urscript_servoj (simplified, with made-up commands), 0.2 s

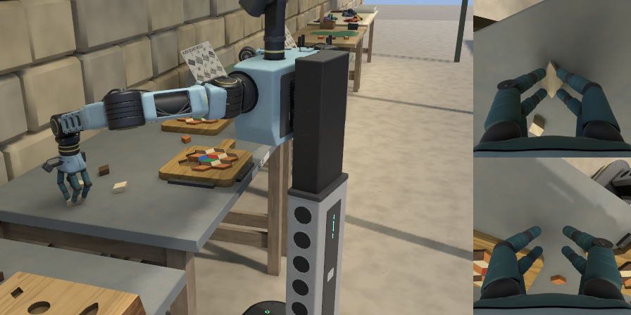R joints 67 87 -67 116 -91 91 76, 392 -389 116, 0 0 -100, -67 74 0, 31, tips 18 -24 131, 19 23 131, -19 24 131, -19 -24 131. L joints 97 67 -115 83 -85 72 11, 489 435 30, 0 0 -100, 100 -6 0, 14, tips 18 14 132, 19 -17 131, -19 -16 131, -19 15 131. Torso joints 709. Base. Camera -699 1342 672, 52 -78 -35, -84 -55 -1
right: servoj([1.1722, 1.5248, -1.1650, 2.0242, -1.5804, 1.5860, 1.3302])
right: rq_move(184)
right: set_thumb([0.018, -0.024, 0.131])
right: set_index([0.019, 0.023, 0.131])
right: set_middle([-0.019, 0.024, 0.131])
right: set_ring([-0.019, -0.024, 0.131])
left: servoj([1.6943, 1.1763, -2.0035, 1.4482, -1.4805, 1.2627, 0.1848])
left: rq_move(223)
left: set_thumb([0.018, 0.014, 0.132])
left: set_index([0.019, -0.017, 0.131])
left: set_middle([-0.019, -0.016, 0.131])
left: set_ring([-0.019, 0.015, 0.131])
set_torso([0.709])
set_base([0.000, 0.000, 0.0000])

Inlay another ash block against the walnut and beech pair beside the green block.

right: set_index([0.019, 0.024, 0.131])
right: set_ring([-0.019, -0.023, 0.131])
left: servoj([1.6931, 1.1756, -2.0040, 1.4471, -1.4797, 1.2616, 0.1843])
left: rq_move(236)
left: set_thumb([0.018, 0.009, 0.130])
left: set_index([0.019, -0.011, 0.130])
left: set_middle([-0.019, -0.011, 0.130])
left: set_ring([-0.019, 0.011, 0.129])
